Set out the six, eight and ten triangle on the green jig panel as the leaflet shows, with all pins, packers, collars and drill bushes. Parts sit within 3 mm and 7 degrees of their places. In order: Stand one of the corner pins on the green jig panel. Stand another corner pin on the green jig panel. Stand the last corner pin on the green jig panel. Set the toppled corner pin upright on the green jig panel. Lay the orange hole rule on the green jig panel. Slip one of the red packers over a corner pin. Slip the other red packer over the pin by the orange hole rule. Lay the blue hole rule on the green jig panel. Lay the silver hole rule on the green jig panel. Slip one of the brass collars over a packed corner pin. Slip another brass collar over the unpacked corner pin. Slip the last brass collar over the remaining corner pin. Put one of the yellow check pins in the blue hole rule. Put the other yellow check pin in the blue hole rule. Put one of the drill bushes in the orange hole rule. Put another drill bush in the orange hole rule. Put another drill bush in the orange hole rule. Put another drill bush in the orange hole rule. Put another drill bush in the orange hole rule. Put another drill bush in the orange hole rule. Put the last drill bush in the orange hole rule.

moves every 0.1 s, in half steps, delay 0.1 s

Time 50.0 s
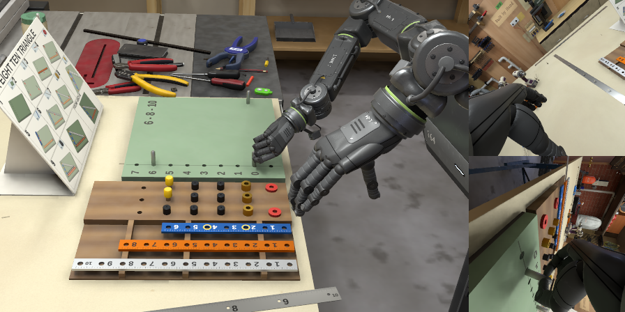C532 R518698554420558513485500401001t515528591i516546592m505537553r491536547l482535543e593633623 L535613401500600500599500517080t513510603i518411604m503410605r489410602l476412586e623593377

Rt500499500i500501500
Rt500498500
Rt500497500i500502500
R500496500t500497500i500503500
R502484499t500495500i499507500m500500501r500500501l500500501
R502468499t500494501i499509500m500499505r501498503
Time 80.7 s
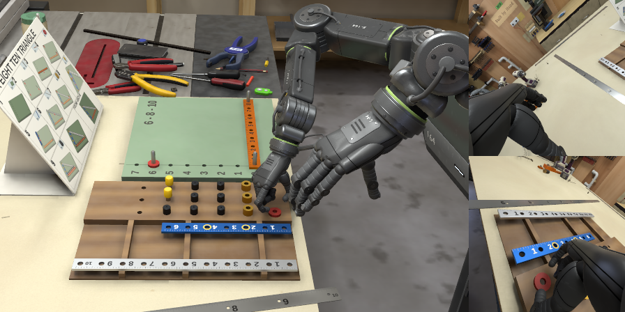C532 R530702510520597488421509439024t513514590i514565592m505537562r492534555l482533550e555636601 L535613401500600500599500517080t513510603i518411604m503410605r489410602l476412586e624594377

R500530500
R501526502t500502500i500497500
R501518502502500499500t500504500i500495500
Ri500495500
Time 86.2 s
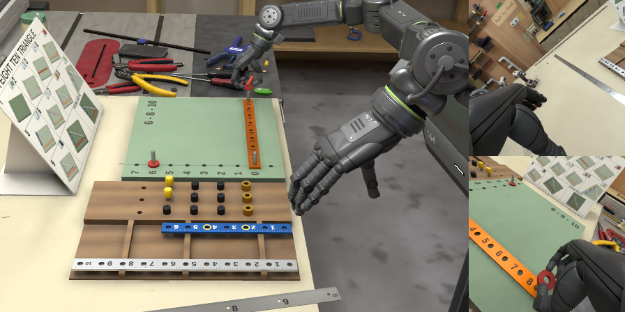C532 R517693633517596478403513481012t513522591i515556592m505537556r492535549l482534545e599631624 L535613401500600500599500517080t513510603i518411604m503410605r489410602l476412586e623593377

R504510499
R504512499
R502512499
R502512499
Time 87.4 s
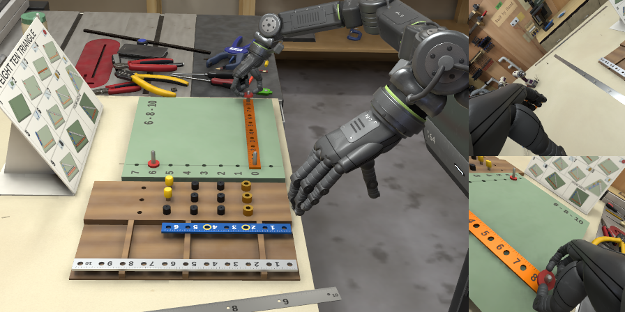C532 R518699633517596478403513481012t513522591i515556592m505537556r492535549l482534545e598632624 L535613401500600500599500517080t513510603i518411604m503410605r489410602l476412586e623593377

R502512499
R502510499
R502510499
R502512499
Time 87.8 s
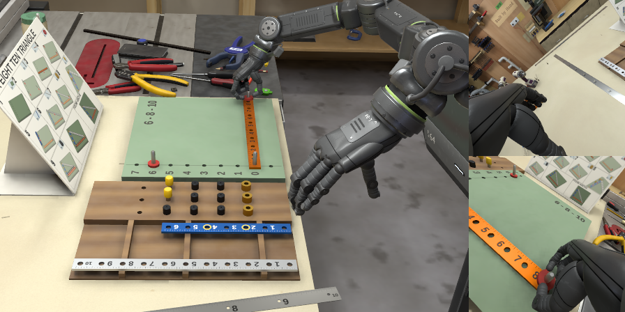C532 R518701633518596478403513481012t514522591i515556592m505537556r492535550l482534546e597632624 L535613401500600500599500517080t513510603i518411604m503410605r489410602l476412586e623593377

R502510499
hold
hold
hold
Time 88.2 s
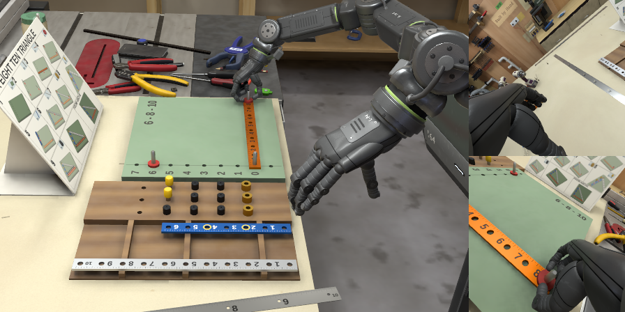C532 R518703633518596478403513481012t514522591i515556592m505537556r492535550l482534546e596632624 L535613401500600500599500517080t513510603i518411604m503410605r489410602l476412586e623593377

Rt500501500i500497499
Ri500499500
Rt500499500i500501500
Rt500498500i500502500
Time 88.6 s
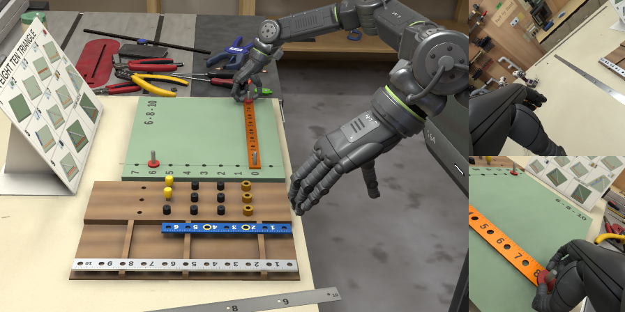C532 R518703633517596478403513481012t514521591i515556592m505537556r492535550l482534546e596632624 L535613401500600500599500517080t513510603i518411604m503410605r489410602l476412586e623593377

Rt500497500i500502500
R504496499t500497500i500504500m500500501
R504484499t499494500i499507500m500500503r500499502l500500501
R502468499t499496499m500500505r500499504l500500502
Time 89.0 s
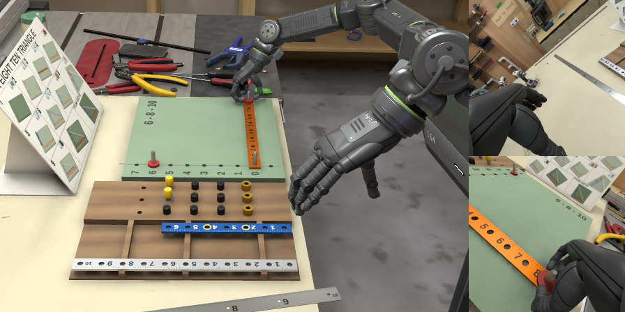C532 R518703633518596478403513481015t514519591i515558592m505537556r492535550l482534546e596632624 L535613401500600500599500517080t513510603i518411604m503410605r489410602l476412586e623593377

R502448499i499504499r500499504
R502434499t500499500m500500503
R502436499m500500502r500500502l500500501
R502446499l500499502
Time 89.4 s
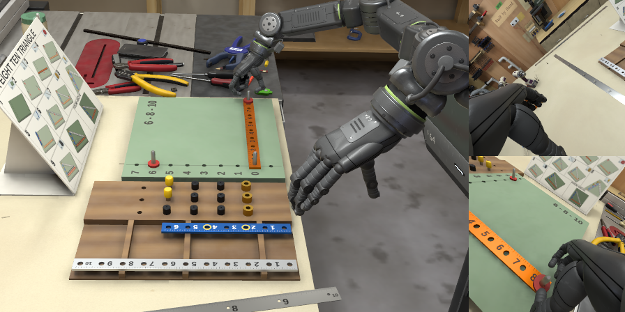C532 R518697633517596478403513481023t513515590i514564591m505537561r492534554l482534547e599631624 L535613401500600500599500517080t513510603i518411604m503410605r489410602l476412586e623593377

R502466499
hold
hold
hold
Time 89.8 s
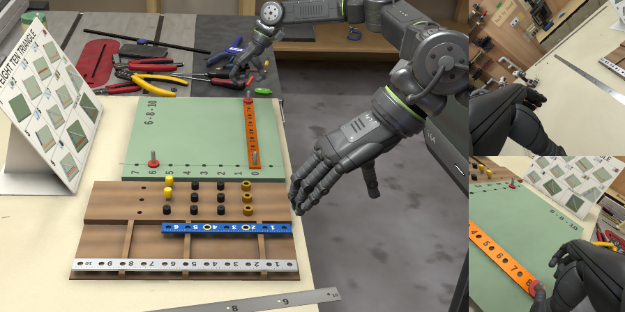C532 R518690633517596478403513481024t514514591i514564591m505536562r492534556l482533549e600631624 L535613401500600500599500517080t513510603i518411604m503410605r489410602l476412586e623593377

Rl501500501
hold
Rt500500501i500501502m500500501
Rt500497506i500506508m499501510
Rt500488512i502515513m499511528
Rt501480512i503520511m499537540
Rt500480507i505516505m501549532
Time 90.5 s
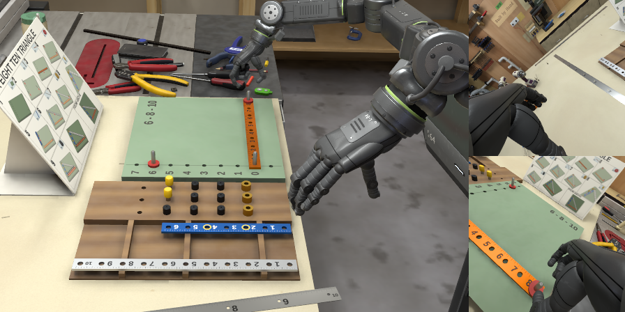C532 R518690633517596478403513481032t514510597i513572600m504537574r492534556l483533550e600631624 L535613401500600500599500517080t513510603i518411604m503410605r489410602l476412586e623593377

Rt499487501i503506501m501537515
Rt498494499i504503499m501521501
Rt499498499m500509499
Rm500506499
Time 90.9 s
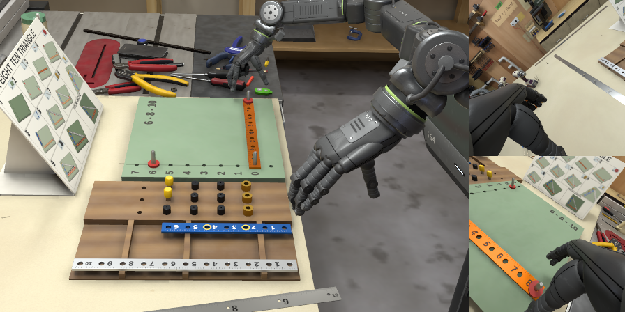C532 R518690633517596478403513481081t513491604i518587605m505584606r492534556l483533550e600631624 L535613401500600500599500517080t513510603i518411604m503410605r489410602l476412586e623593377

R503496489500498500500t500506501i500495500m500494500e502506499
R501490470501494502500t500511501i500490500m500488500e506508500
R497486440501486504500t500516501i500491500m500488500
R493488408502476506500t500513501m500488500
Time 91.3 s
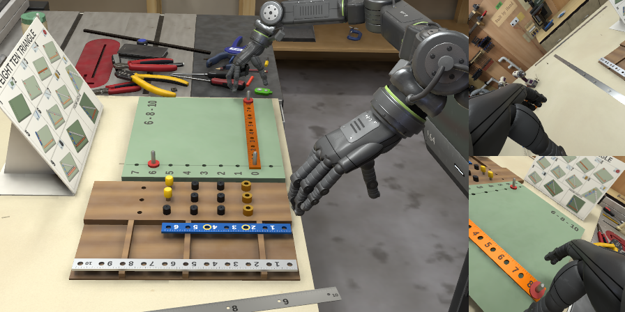C532 R518690632518596478403513480078t513493604i520583606m505585605r492534556l483533550e601632625 L535613401500600500599500517080t513510603i518411604m503410605r489410602l476412586e623594377

R491492381500468506500t500512500i500493499m500488500
R490496366501462508500t500506500i500490500m500488500
R487498359499460509500t500505500i500490500m500495500
R489498356499458511500t500504500i500496500m500496500
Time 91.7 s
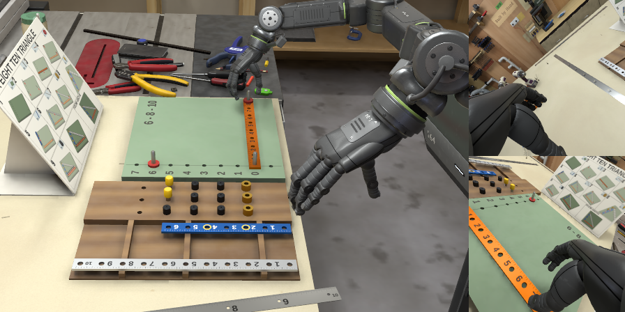C532 R516688615518597482407510465046t513510605i520570606m505567605r492534556l483533550e601632625 L535613401500600500599500517080t513510603i518411604m503410605r489410602l476412586e623593377

R489498356499458511500i500496500
R489498356499458511500t500503500
R489498356499460511500t500503499i500496499m500497499r500500499l500500499
R489498356501460508500t500501500i500499500m501500500r499500500l500499500
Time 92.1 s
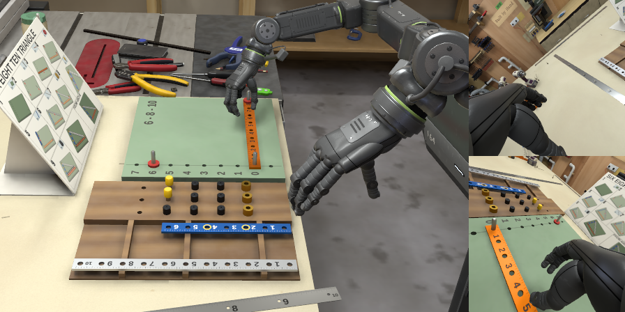C532 R513688592516598486417506444037t513514605i520564606m505563605r492534556l483533550e596631624 L535613401500600500599500517080t513510603i518411604m503410605r489410602l476412586e623593377

R489498356501458508500
R489498356501458510500m500501500e420488474 Le500498500
R489498356499458511500
R489498358499458511500
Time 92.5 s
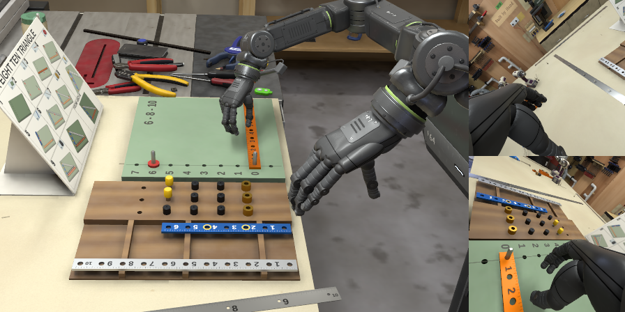C532 R511688572514599490430503429035t513515605i520563606m506563605r491534556l482532550e585630621 L535613401500600500599500517080t513510603i518411604m503410605r489410602l476412586e623593377

R490498360499460509500r501500500
R491498358499460509500
R489498358499460511500
R489498358499458511500e404492426
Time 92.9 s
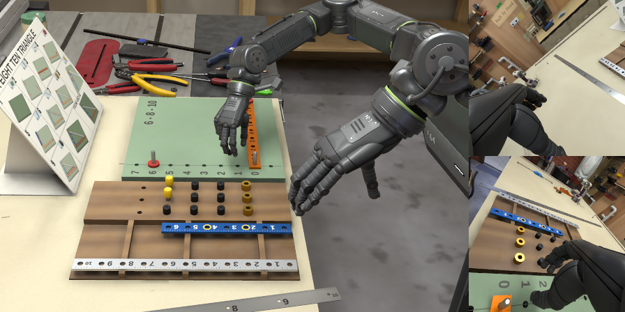C532 R508688546510599494451500413036t513515605i520563606m505563605r492534556l482532550e571628614 L535613401500600500599500517080t513510603i518411604m503410605r489410602l476412586e624593377

R489500358501458510500e403492416
R489498358501460510500e406492407
R490502360501460510500
R491506362499460511500
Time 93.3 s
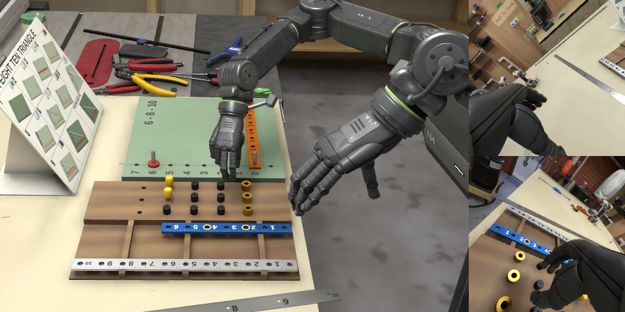C532 R506688525507600496471498404036t513515605i520563606m505563605r492534556l482532550e555627601 L535613401500600500599500517080t513510603i518411604m503410605r489410602l476412586e624593377

R491518377499462511500
R493534395499466509500
R495548426498474507500e461532425
R498554456499484504500
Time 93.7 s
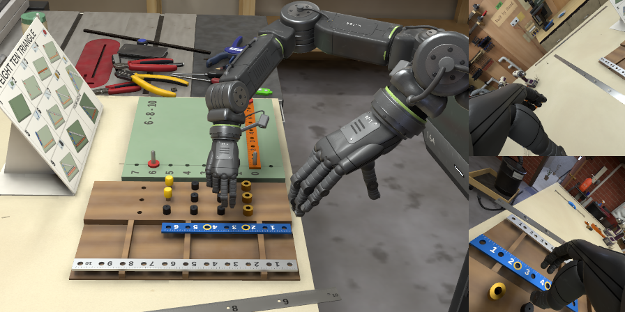C532 R504690503502600498493498400036t513515605i520563606m505563605r492534556l482532550e543630585 L535613401500600500599500517080t513510603i518411604m503410605r489410602l476412586e624593377

R500546481
R503528495
hold
hold
